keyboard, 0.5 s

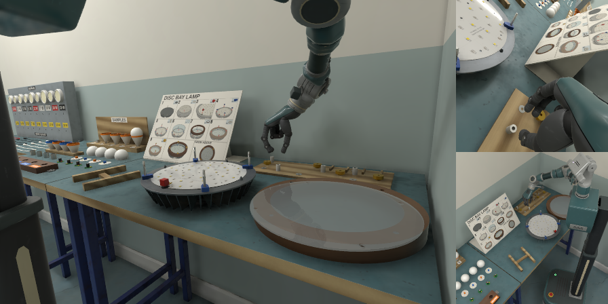R 145 170 821, -1 100 0, -85 -1 53, 26, tips 15 26 124, 23 67 125, 6 67 125, -10 40 66, -21 39 60. Base. Camera 249, -1 21 98, 100 5 0

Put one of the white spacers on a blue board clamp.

> d1 f4 w1 e1
